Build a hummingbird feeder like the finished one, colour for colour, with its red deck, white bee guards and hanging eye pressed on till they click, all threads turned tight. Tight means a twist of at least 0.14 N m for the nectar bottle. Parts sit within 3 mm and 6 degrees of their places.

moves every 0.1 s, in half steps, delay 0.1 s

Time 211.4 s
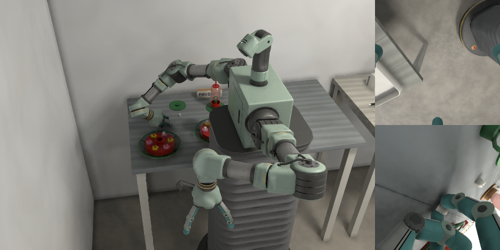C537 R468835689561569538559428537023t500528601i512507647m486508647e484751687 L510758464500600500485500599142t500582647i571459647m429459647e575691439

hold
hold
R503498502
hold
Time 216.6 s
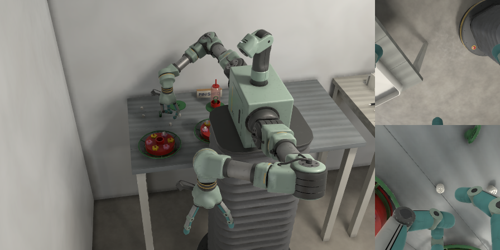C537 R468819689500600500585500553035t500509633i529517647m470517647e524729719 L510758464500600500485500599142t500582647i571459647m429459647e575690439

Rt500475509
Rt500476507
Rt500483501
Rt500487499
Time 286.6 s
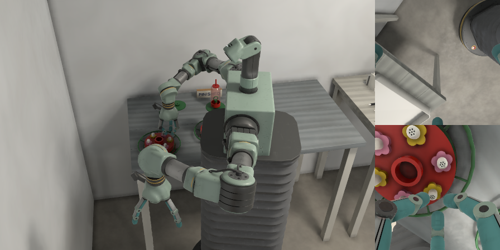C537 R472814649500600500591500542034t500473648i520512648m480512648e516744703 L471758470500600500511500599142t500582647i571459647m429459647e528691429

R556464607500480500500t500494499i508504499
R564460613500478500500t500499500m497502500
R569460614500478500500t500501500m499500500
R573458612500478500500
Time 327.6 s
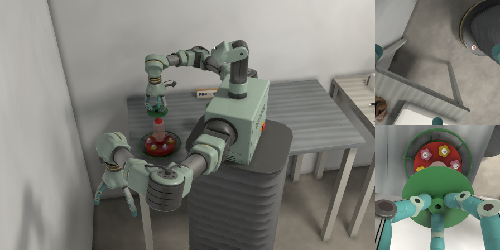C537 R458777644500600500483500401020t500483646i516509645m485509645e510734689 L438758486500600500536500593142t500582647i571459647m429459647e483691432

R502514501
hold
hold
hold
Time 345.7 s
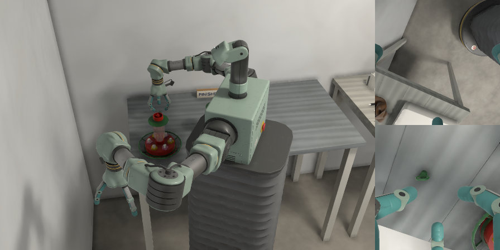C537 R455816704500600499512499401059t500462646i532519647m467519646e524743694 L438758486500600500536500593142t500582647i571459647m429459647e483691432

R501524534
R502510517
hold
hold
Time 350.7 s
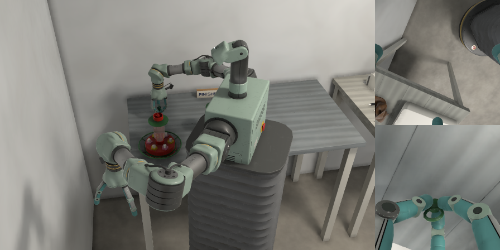C537 R455821705499600500523500403009t500485646i508504646m489507646e522747692 L438758486500600500536500593142t500582647i571459647m429459647e483691432

R508400398500458500500
R509402393498456499500m507494496
R509402393498456499500
R508402392498456499500
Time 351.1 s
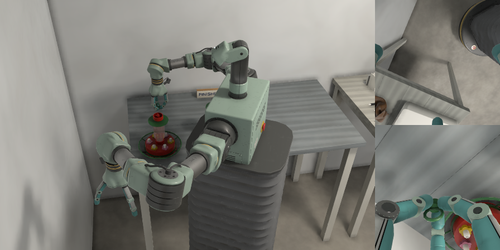C537 R456805689499600500545500411009t500485646i508504646m488507646e526739696 L438758486500600500536500593142t500582647i571459647m429459647e483691432

R508404392500456500500
R508404392500456500500
R509406391500456500500
R507414387498456499500
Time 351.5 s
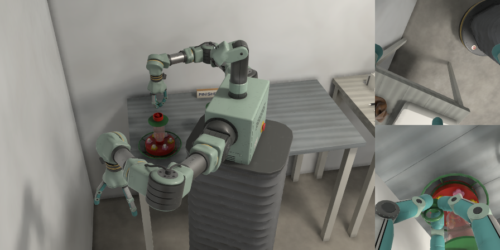C537 R456791674499600500563501422009t500484646i508504646m488507646e524731696 L438758486500600500536500593142t500582647i571459647m429459647e483691432

R507424384498456499500
R507440387498460499500
R508454395500464500500
R508468418500474500500
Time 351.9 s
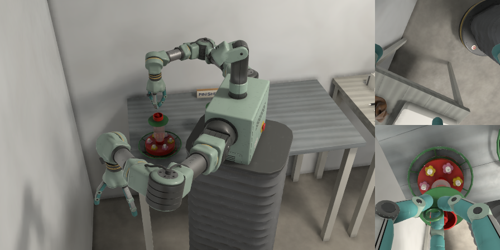C537 R457778653500600500582500442009t500484646i508504646m488507646e517724693 L438758486500600500536500593142t500582647i571459647m429459647e483691432

R507480442500482500500
R506488469498490499500
hold
R502496497
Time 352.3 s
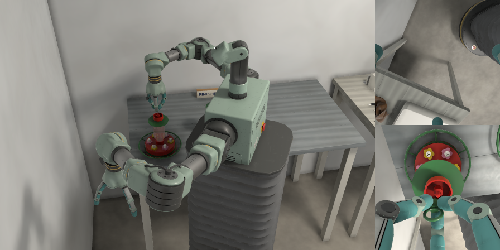C537 R458775644500600500587500451009t500484646i508504646m488507646e511722690 L438758486500600500536500593142t500582647i571459647m429459647e483691432

hold
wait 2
R504510501500508503500
R508522503499516504500
R510528503498524506500t500508496i494495496m507493495
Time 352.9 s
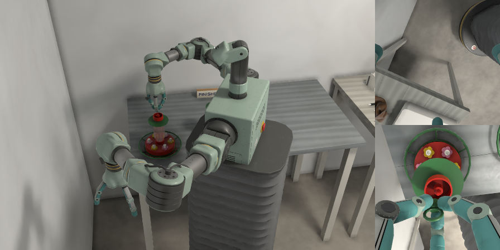C537 R458775643500600500587500451009t500484646i508504646m488507646e511722690 L438758486500600500536500593142t500582647i571459647m429459647e483691432

R512526504498526506500
R510520503
R506516502
R503512500500504503500
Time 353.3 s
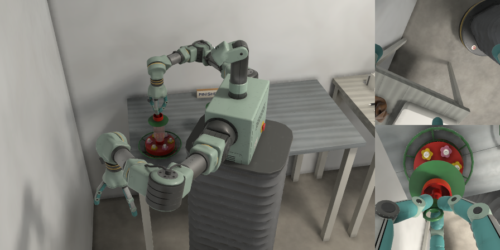C537 R459779644497600499581502441009t500484646i508504646m488506646e513727691 L438758486500600500536500593142t500582647i571459647m429459647e483691432

R503512500
R503508500
R502504501500500500500
R502500501
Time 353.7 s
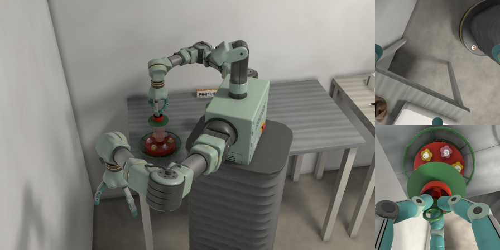C537 R459782644496600499579503439009t500484646i508504646m488506646e514728691 L438758486500600500536500593142t500582647i571459647m429459647e483691432

hold
hold
Rt500504498i497497498m504497498
Rt500501500i499500500m501500500
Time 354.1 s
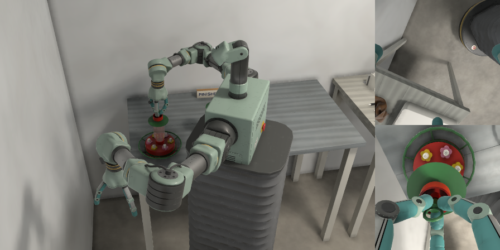C537 R459782644496600499579503439009t500485646i508504646m488506646e513728691 L438758486500600500536500593142t500582647i571459647m429459647e482691432

Rt500498500i501501500m499501500
Rt500497500i502501500m497501500
Rt500496500i503502500m496501500
Rt500492500i511506500m492504500
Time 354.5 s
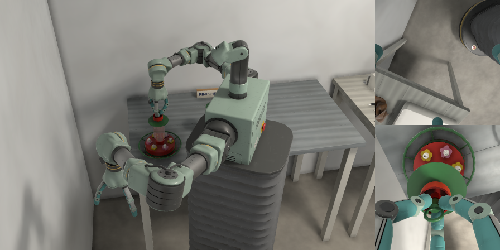C537 R459782644496600499579503439013t500483646i509505646m486508646e513728691 L438758486500600500536500593142t500582647i571459647m429459647e482691432

Rt500484500i519511500m486508500
Rt500478500i524514500m481512500
Rt500474500i525515500m477514500
Rt500473500i525515500m475515500
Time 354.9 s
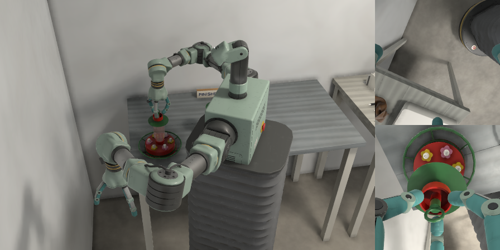C537 R459782644496600499579503439044t500467646i525514646m474514646e513728691 L438758486500600500536500593142t500582647i571459647m429459647e483691432

Rt500472500i525514500m475515500
Rt500473500i525514500m475515500
Rt500476500i524514500m477514500
hold
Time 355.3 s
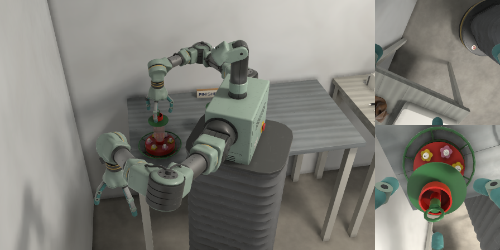C537 R459782644496600499579503439113t500433647i555531647m445532647e513728691 L438758486500600500536500593142t500582647i571459647m429459647e483691432

hold
Rt500498500
hold
hold
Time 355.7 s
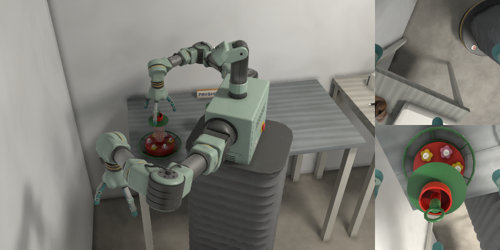C537 R459782644496600499579503439142t500418647i571541647m429541647e513728691 L438758486500600500536500593142t500582647i571459647m429459647e483691432

R502508501500500497500
R500526500499500494500
R497550500501500493500
R497570500
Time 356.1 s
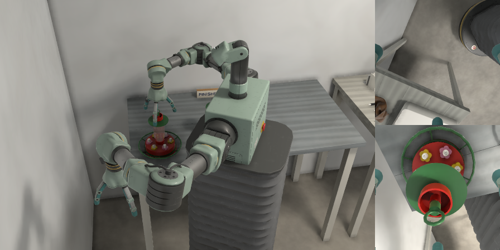C537 R459784644498600499579501439142t500418647i571541647m429541647e513729691 L438758486500600500536500593142t500582647i571459647m429459647e483691432

R499576502
R502570501
R502556501
R502544501
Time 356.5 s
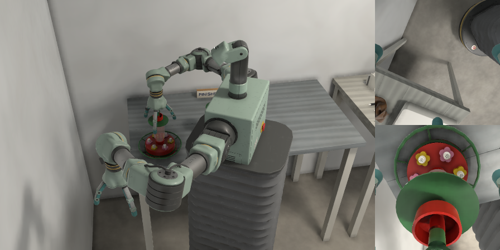C537 R458796644500600500579500439142t500418647i571541647m429541647e512735690 L438758486500600500536500593142t500582647i571459647m429459647e483691432

R502536501e501532493
R502532501
R503530502
R503534502
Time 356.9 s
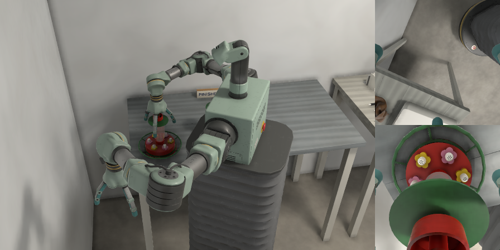C537 R458800644499600500579501439142t500418647i571541647m429541647e513740689 L438758486500600500536500593142t500582647i571459647m429459647e482691432

R502534504
R504536505
R505536504
hold
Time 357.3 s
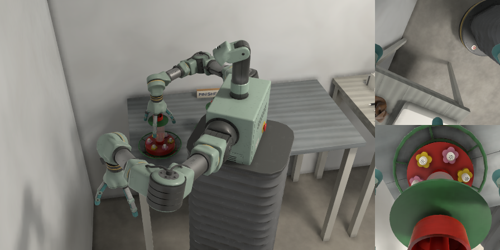C537 R457801644498600499579502439142t500418647i571541647m429541647e513741689 L439758485500600500536500593142t500582647i571459647m429459647e482690432

hold
R508524503
R509512502
R509498502
R507486501
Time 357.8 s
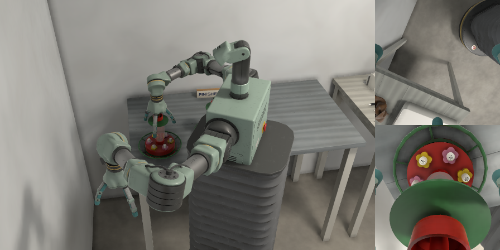C537 R458800644498600499579501439142t500418647i571541647m429541647e513740689 L438758485500600500536500593142t500582647i571459647m429459647e482690432

R507474501
R506460499
R506434499
R506408499
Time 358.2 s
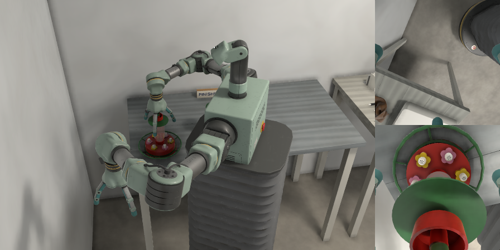C537 R458798644499600500579500439142t500418647i571541647m429541647e512738689 L438758486500600500536500593142t500582647i571459647m429459647e482691432

R504382501
R508366499
R519364495
R539372489
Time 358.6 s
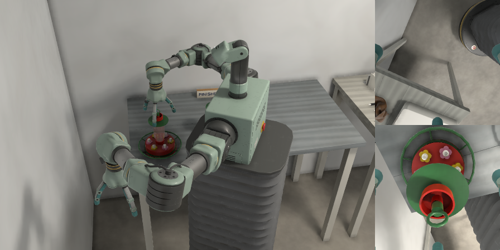C537 R458784644499600500579501439142t500418647i571541647m429541647e512728690 L438758486500600500536500593142t500582647i571459647m429459647e482691432

R567390479
R590406471
R604426467
R601440467
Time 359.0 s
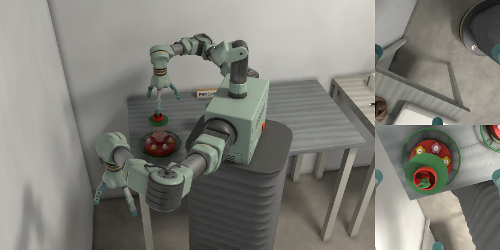C537 R467762641499600500579501439142t500418647i571541647m429541647e514717692 L438758486500600500536500593142t500582647i571459647m429459647e482691432

R581458474
R556470483
R532484492
hold
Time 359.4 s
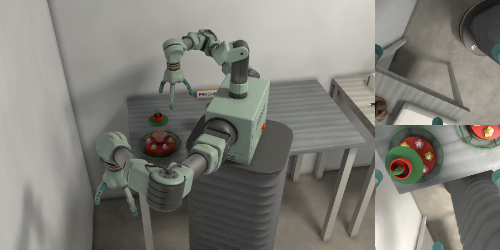C537 R480754636499600500579501439142t500418647i571541647m429541647e518713693 L438758486500600500536500593142t500582647i571459647m429459647e482691432

hold
hold
hold
hold
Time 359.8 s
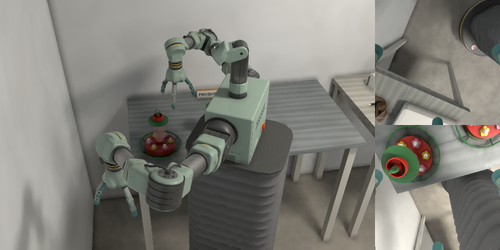C537 R482753636499600500579500439142t500418647i571541647m429541647e518713693 L438758486500600500536500593142t500582647i571459647m429459647e482691432

hold
hold
hold
hold
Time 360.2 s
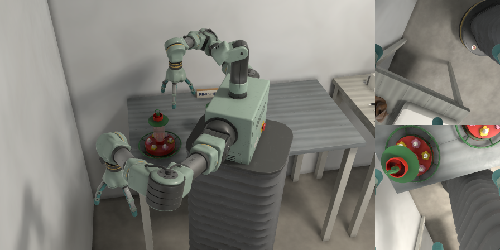C537 R482753636500600500579500439142t500418647i571541647m429541647e518713693 L438758486500600500536500593142t500582647i571459647m429459647e482691432

R504498501
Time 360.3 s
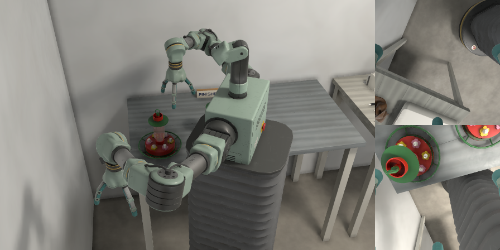C537 R482753636500600500579500439142t500418647i571541647m429541647e518713693 L438758486500600500536500593142t500582647i571459647m429459647e482691432

done
